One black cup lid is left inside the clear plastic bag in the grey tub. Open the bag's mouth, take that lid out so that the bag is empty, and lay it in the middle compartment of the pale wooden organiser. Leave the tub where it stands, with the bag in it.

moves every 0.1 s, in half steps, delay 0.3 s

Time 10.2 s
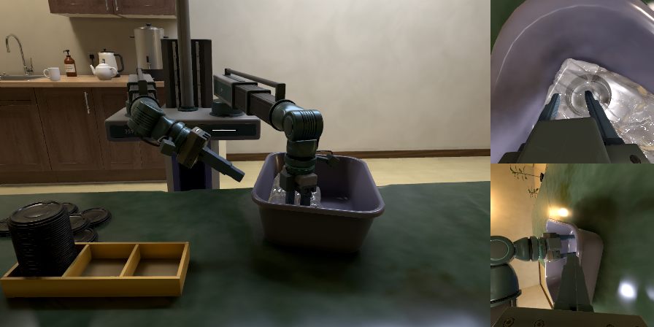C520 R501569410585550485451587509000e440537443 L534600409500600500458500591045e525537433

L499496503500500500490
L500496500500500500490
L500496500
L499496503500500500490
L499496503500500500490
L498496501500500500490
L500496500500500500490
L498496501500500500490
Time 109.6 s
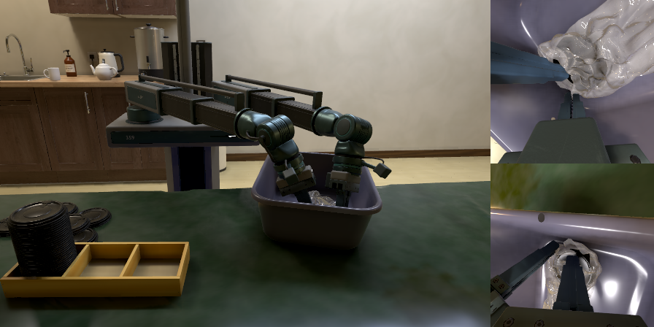C520 R545600406542589482412544515000e503544437 L556601400486591461563539567002e552544447

R494498505
R488498508
R485498510
R485498510
R483498511
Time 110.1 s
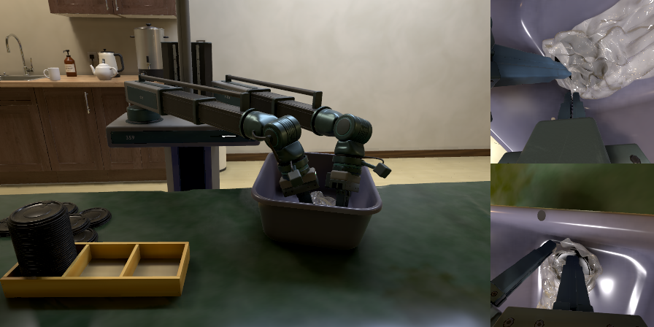C520 R545602406536592484409538516000e506544436 L556601400486591461563539567002e552544447

R483498511
R488498508
hold
hold
hold
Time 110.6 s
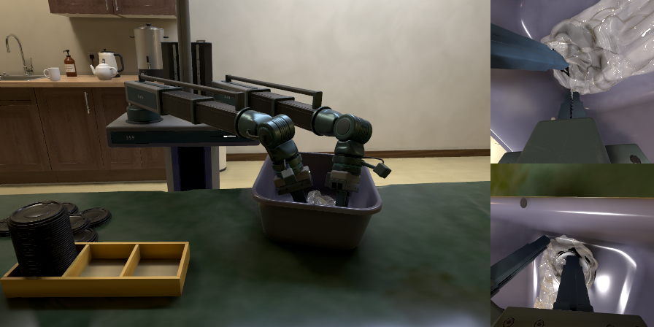C520 R541602409536592484409538516000e503544439 L556601400485591461563539567002e552544447

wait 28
R496498506
R497498511
R497498513
R498498510
R497498508
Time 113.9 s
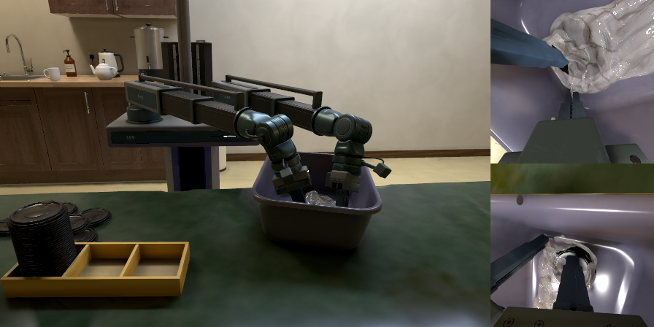C520 R541602409536592484409538516000e503544439 L556601400485591461563539567002e552544447

hold
hold
hold
hold
hold
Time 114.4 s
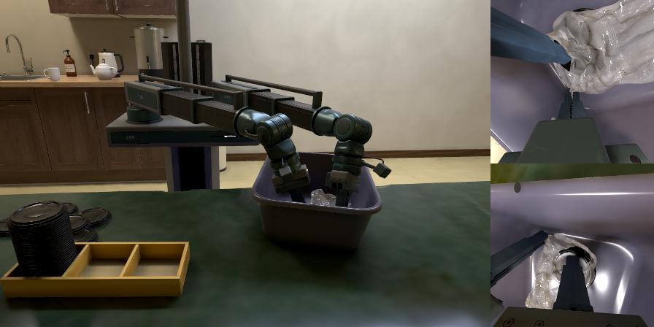C520 R541602411536592484409538516000e503544441 L556601400485591461563539567002e552544447

R497496504
R496488502500498491500 L501496506500498500500
R495480498499498480500 L501498511501498502513
R494472496497498477500
R495472496497498477500
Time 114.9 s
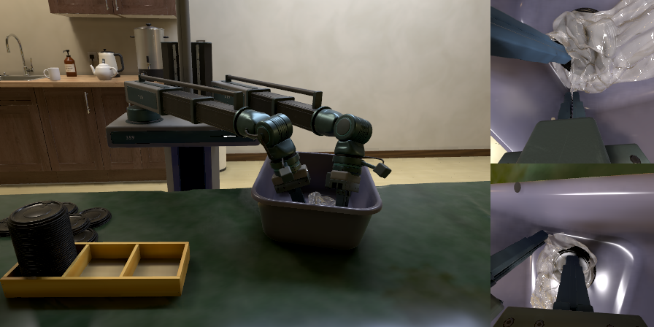C520 R541602411536592484409538516000e502544441 L556601400485591461563539567002e552544447

R496480497
R498490501500500496500
hold
hold
hold
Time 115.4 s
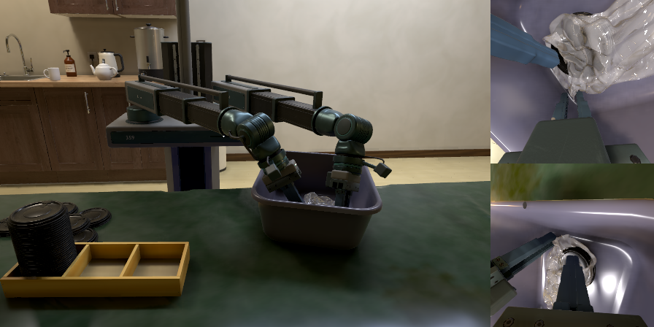C520 R540597410551584483416553513000e493544441 L557601402485591461562539568015e553544448

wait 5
R498490501 L499492503
R498478501e498482501 L499478503e500482500
R496460502e498466501 L498462501e500466500
R496448502e496458502 L498448501e500458500
R498444501e496456502 L498446501e499456503
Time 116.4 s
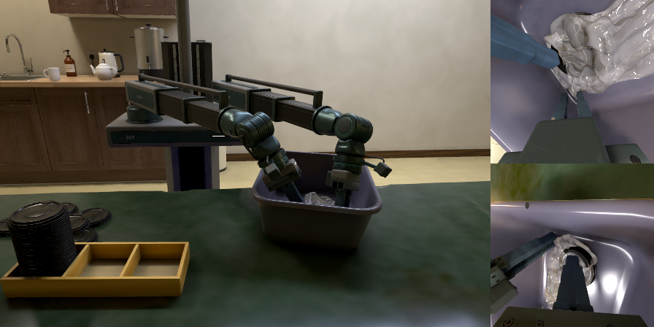C520 R540596410551584483417554513000e493543441 L557601402485591461562539568015e553543448

R498450501e500456500 L498450501e500456500
R498460501e502464499 L498460501e498464496
hold
hold
L498498501
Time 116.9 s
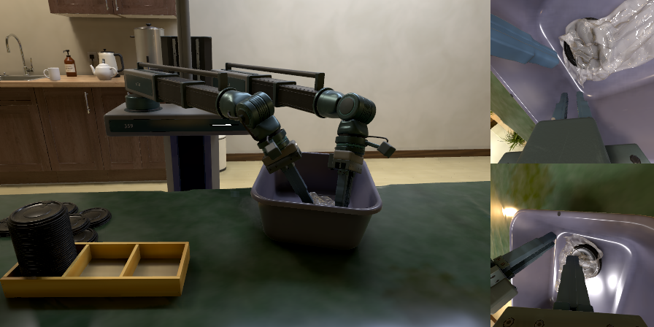C520 R540585410552584483417554513000e493532441 L557589402485591461562539568015e553532448

hold
hold
R494494501499500498500 L496498509504488500527
R489492501501500497500 L490502516510476502500
R484492499503500496500 L486506521514464502500
R483492497503500496500 L485508523519456502500
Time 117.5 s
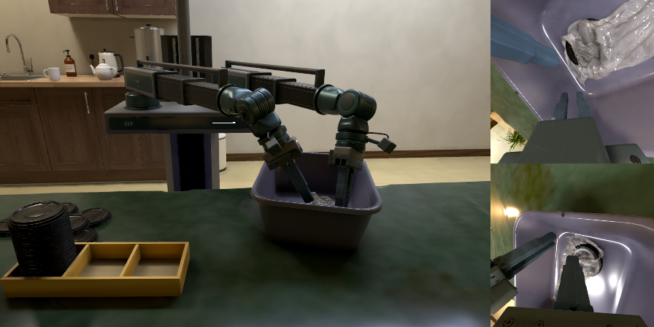C520 R540583410551584483417554513000e493530441 L557587401485591461562539568015e553530448

R483492497503498496500 L484508526520454503500
R482492500501498497500 L484506526520454503500
R482490500503500496500 L482506527520452503500
R482490500502500495500 L482504527519452502500
R481492498502498495500 L482504527517454503500
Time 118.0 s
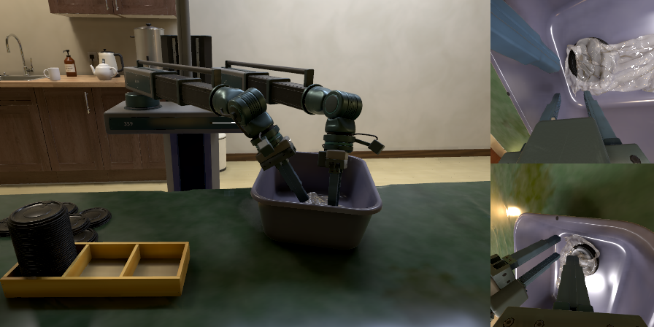C520 R536582409554583485418556514000e488530440 L553590407494595471533529589042e545530448

R483492497 L482502527518454504500
R483492497503500496500 L481502528520454503500
R484492499503500496500 L482500527520454503500
R484492499501500497500 L482498523515460503500
R488494499501498497500 L486498516512470501500
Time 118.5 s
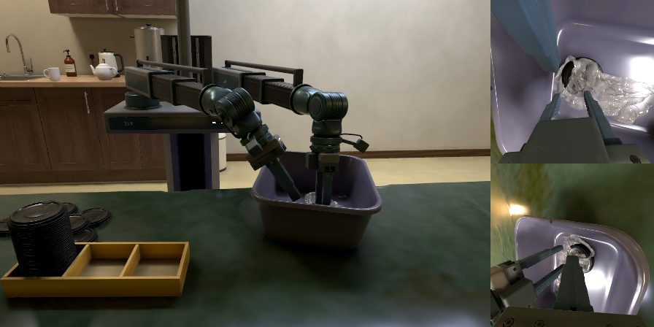C520 R532581409557581487420559514000e483530438 L549592414501599487490513599042e538530445

R494494501 L492496511507484501500
hold
hold
hold
hold
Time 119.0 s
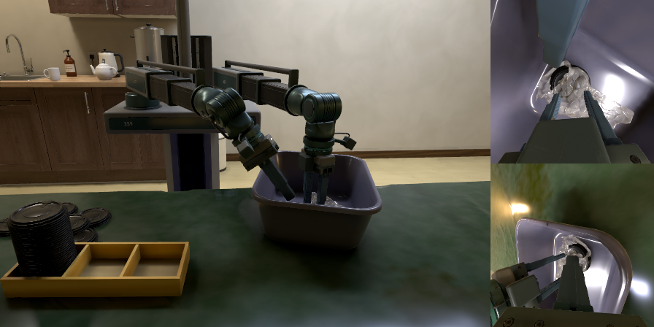C520 R529580408559580489422560515000e479530437 L545593419501600500459500591042e535530442

hold
L509496495498500501503
R498496501 L518496491
L515496494
hold
L498496501
hold
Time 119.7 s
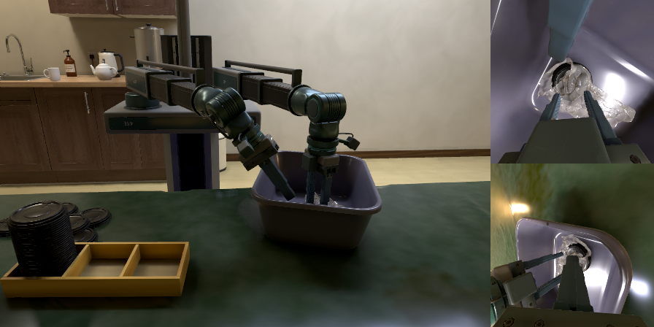C520 R529580408559580489422560515000e479530437 L547593418500600500459500591042e537530441

hold
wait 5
R499502503 L498502501
R498514501e500518500 L498514501e500518500
R498530501e500532500 L498530501e500532500
R498536501e500540500 L498538501e500540500
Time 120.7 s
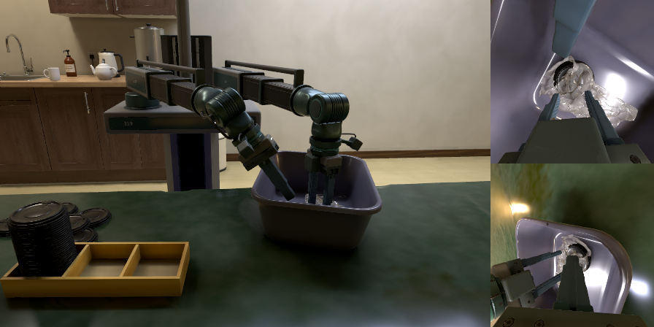C520 R529580408559580489422560515000e479530437 L548593418500600500459500591045e538530441

R499532503e500536500 L498532501e500536500
R498516501e500522500 L499516503e500522500
L499502503500500500497
L498496501500500500496
R499496503 L498496501500500500509
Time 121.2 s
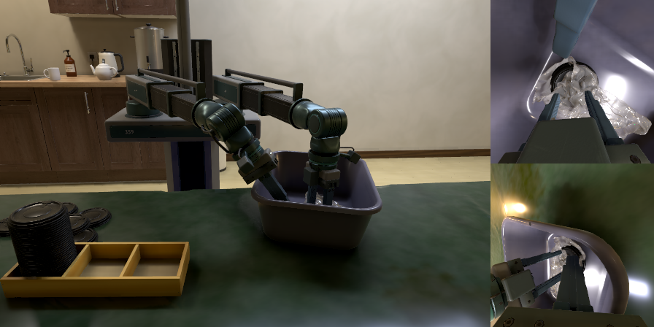C520 R529589408559580489422560515000e479538437 L548601417500600500459500591045e538538441

hold
hold
hold
R498496501
hold
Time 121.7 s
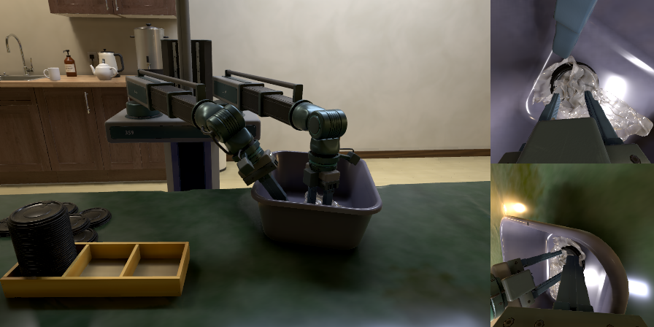C520 R529589408559580489422560515000e479539437 L548602417500600500459500591044e538539441

hold
L498496501500500500490
L498496501500500500490
L498496501500500500490
hold
L499496503500500500490
L499496503500500500490
L498496501500500500490
L498496501500500500490
L498496501500500500490
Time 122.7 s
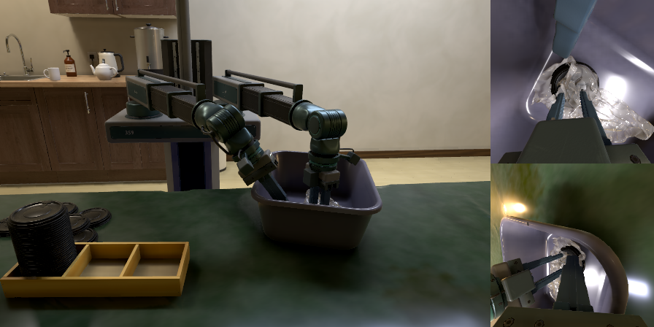C520 R529589408559580489422560515000e479539437 L548602417500600500459500591024e538539441

hold
L499496503499500498493
L499496503499500498493
L498496501500500500495
hold
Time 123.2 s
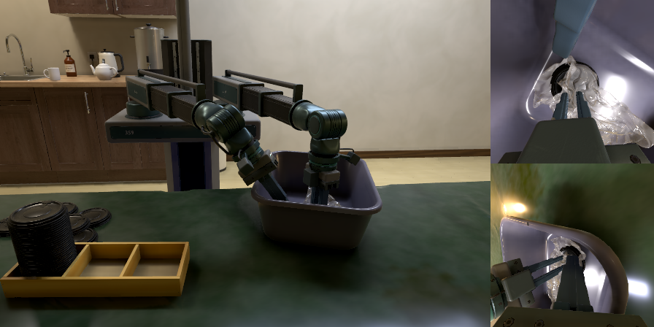C520 R529589408559580489422560515000e479539437 L548602417500600500459500591014e538539441

hold
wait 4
R513500500495496503500 L498496501496498506500
R529502499488492508500 L496494500491494514500
R543506496485486510500 L496492502488490520500
R546508494482484514500 L494488501485488523500
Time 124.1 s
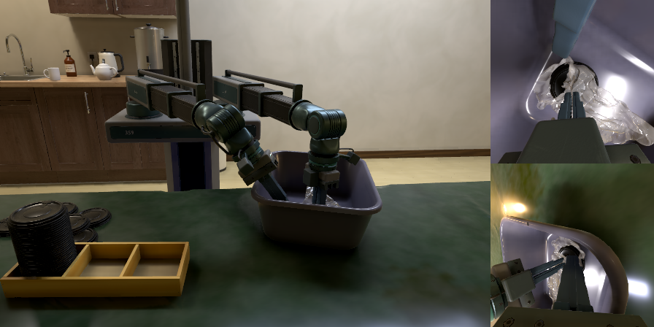C520 R529589408559580489422560515000e479539437 L548602417500600500459500591002e538539441

R545516495486486521500 L493484499484488526500
R535520498492490524500 L493480499484488526500
R521524498502494526500 L494476501484486526500
R507524501507498528500 L494472501484486526500
R503522501508500529500 L494468501484488526500
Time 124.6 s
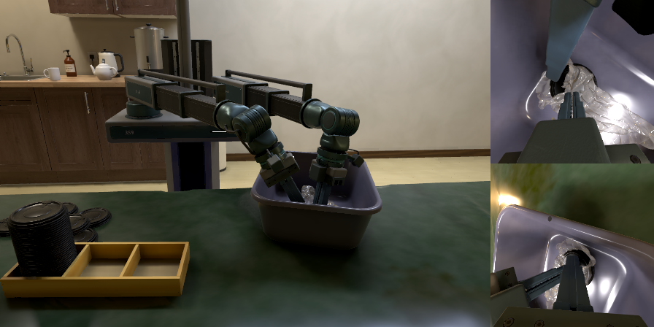C520 R540592407551585485414551498000e493539437 L547600417482598487451502587002e546539448

R502518504508500529500 L493466499484488526500
R502512504508500525500 L495468498487490522500
R501506502506500517500 L496472500489492517500
R500500500503500510500 L496482502494496510500
R498498501
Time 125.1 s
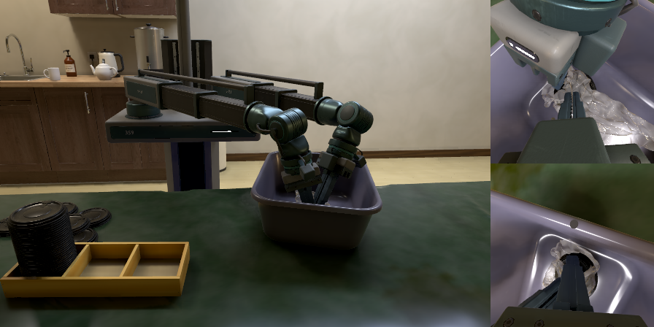C520 R543599407527596491404527497000e511539432 L546594417461587470440501580002e556539457

hold
hold
hold
hold
hold
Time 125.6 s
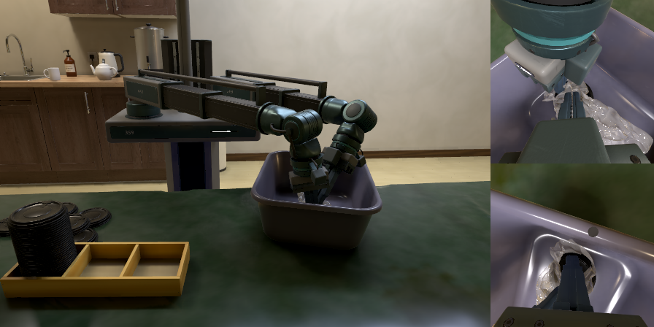C520 R544601407518598494402518498000e516539430 L545590417455582464437500578002e558539460

hold
hold
hold
hold
hold
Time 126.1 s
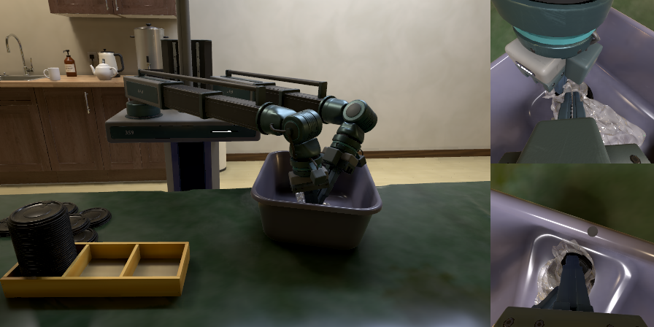C520 R544601407518598494402518498000e516539430 L546591417455582464437500578002e558539460

hold
hold
hold
hold
hold
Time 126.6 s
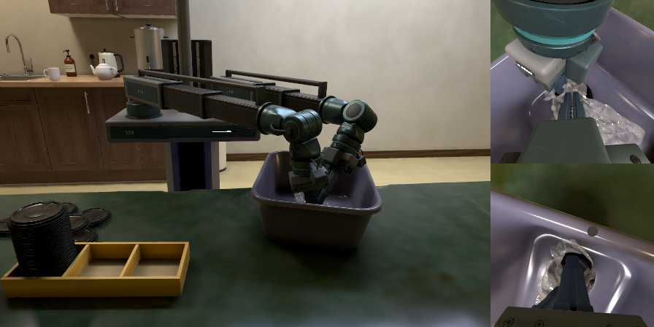C520 R544601407518598494402518498000e516539430 L546591417455582464437500578002e558539460

hold
hold
hold
hold
hold
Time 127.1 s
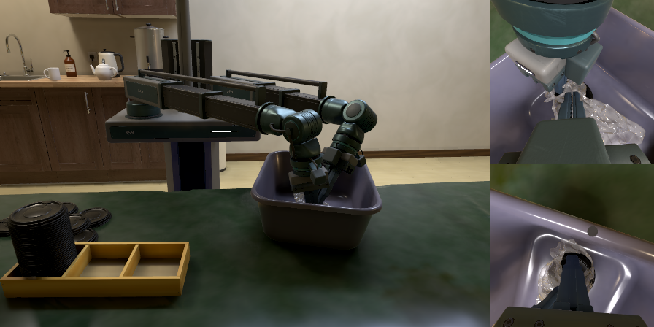C520 R544601407518598494402518498000e516539430 L546591417455582464437500578002e558539460

hold
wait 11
R499500507503500510500
R499502512508500520500
R500502513508498525500
R497500511506498521540
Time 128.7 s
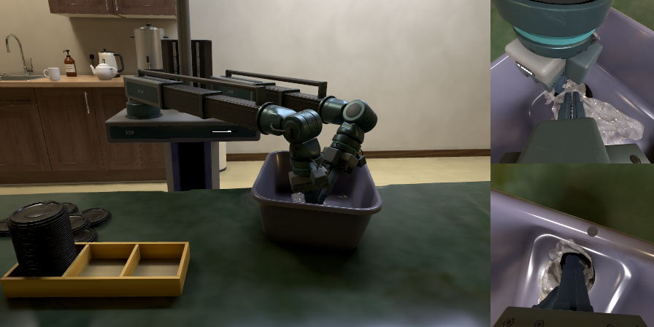C520 R544601407518598494402518498000e516539430 L546591417455582464437500578002e558539460

R497496508505500513540
R497496504503500505540
R499496503500500500540
R498496501499500498540
R499496503500500500540
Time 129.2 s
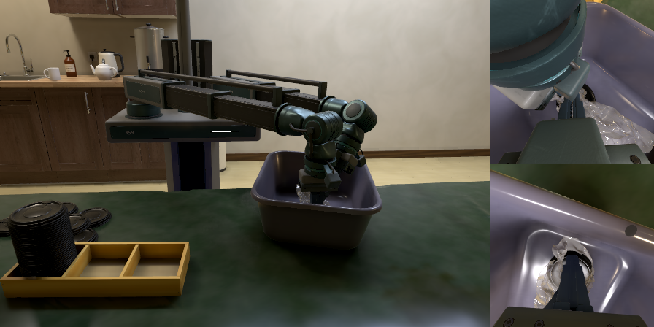C520 R544602409501600500400501498000e526539428 L545591417455582464437500578002e558539460

R499496503500500500537
hold
R503496501
hold
hold
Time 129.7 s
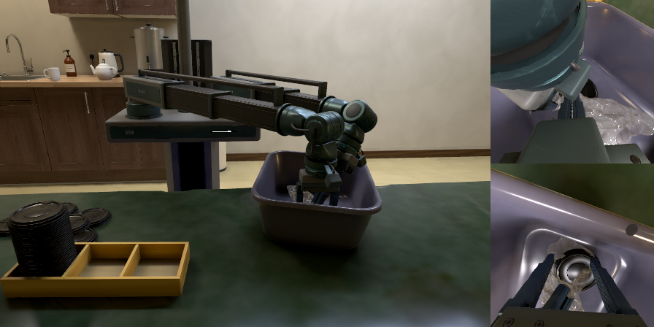C520 R543602409499600501400499498071e526539428 L546591417456582464437500578002e558539460

hold
hold
hold
hold
hold
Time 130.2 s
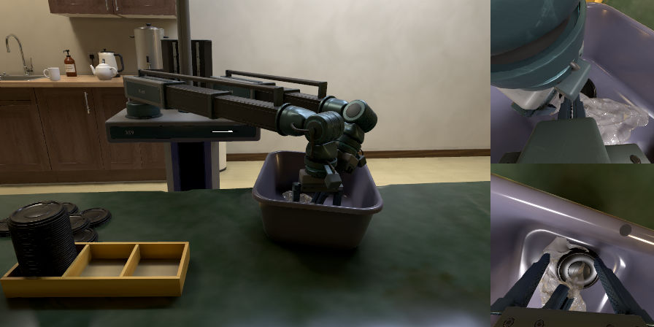C520 R543602409500600500400500498080e527539428 L546591417456582464437500578002e558539460

hold
hold
hold
hold
hold
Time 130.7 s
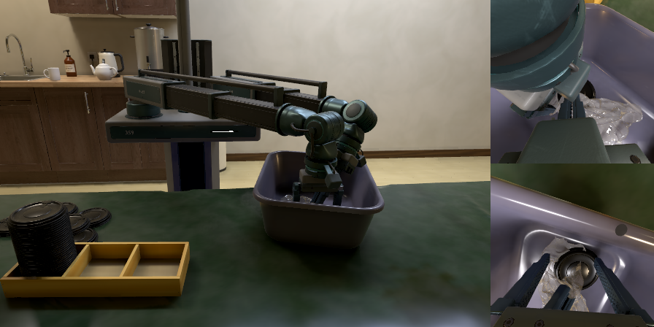C520 R543602409500600500400500498080e527539428 L546591417456582464437500578002e558539460

hold
hold
hold
hold
hold
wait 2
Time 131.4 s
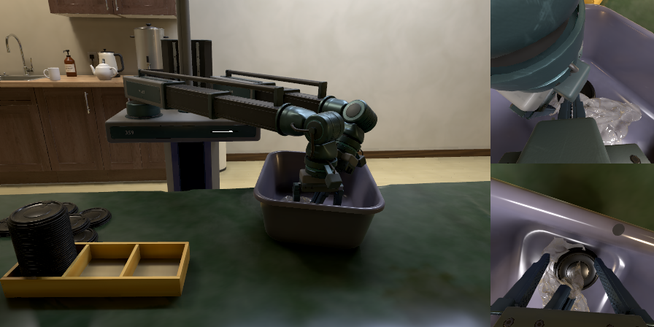C520 R544602409500600500400500498080e527539428 L546591417456582464437500578002e558539460

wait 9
R492496497 L490496498
R485496497 L481496498499498498500
R480496497499500498500 L479498498501498497500
R480496497 L480498497
R487496497 L487496497
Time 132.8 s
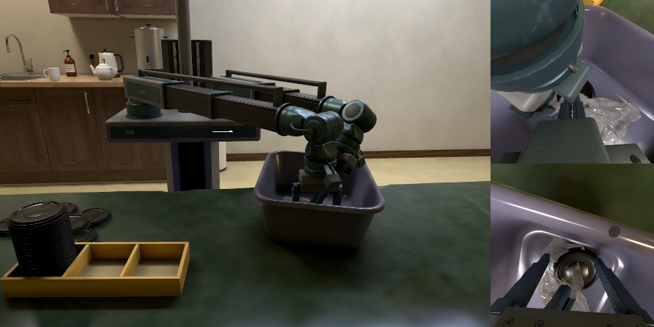C520 R543602409500600500400500498080e526539428 L544591416456582464437500578002e558539460

hold
hold
hold
hold
hold
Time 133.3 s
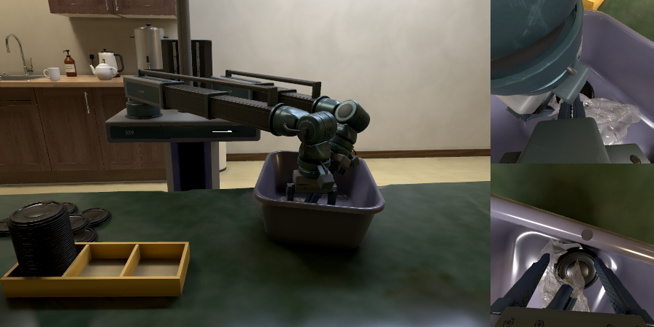C520 R540602408501600500400501498080e523539427 L541591416457583464436500577002e554539459

hold
hold
hold
hold
hold
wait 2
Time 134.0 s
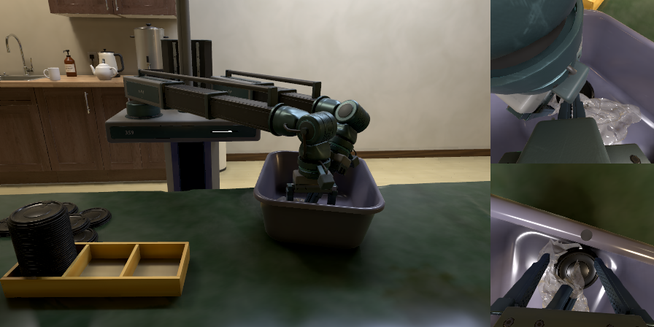C520 R540602408501600500400501498080e523539427 L541591416457583464437500577002e554539459

hold
hold
hold
hold
hold
hold
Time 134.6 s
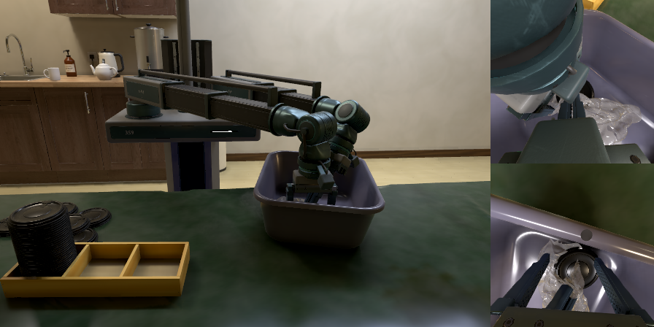C520 R540602408501600500400501498080e523539427 L541591416457583464437500577002e554539459

hold
L498496501
R496500502 L498500501
R496504502 L498504501
R498504501 L498504501
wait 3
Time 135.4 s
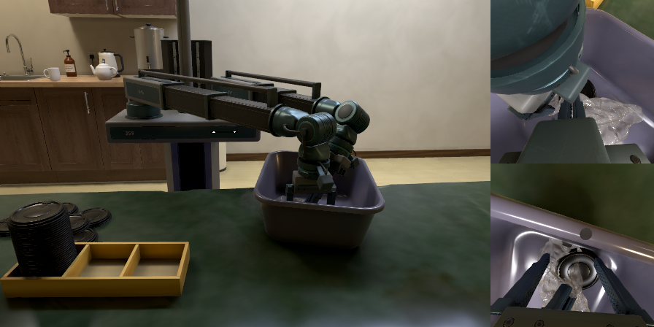C520 R540602408501600500400501498080e523540428 L541591416457583464437500577002e554540459

hold
R497498499 L505502504504498498500
L512506510504496495500
R496498500499500494500 L516510514507492492500
R493498499 L519514515509490491500
